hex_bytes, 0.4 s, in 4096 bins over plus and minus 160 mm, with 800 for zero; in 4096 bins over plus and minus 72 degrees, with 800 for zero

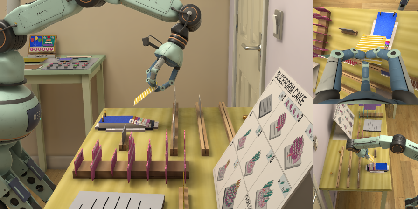R -18 324 1345, -49 82 -32, 27 48 83, 3, tips 0 -10 133, 9 3 133, -7 4 143. Base. Camera 463, -1 27 96, 100 2 0

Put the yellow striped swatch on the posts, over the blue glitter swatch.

98893CABF8DB99179FFFF800800800800800800800800800800800800
